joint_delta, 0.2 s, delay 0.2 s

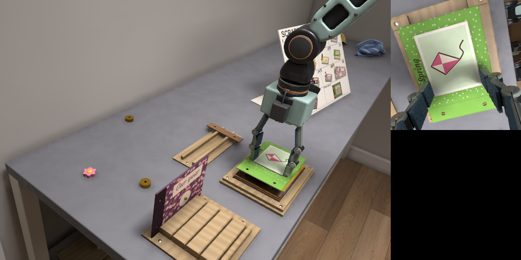R joints 22 23 17 126 -13 33 -85, 409 -45 65, 0 0 -100, -100 0 0, 75. Torso joints 326. Camera 223 599 519, 45 -72 -53, -80 -59 11

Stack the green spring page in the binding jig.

R497509497501496490503492
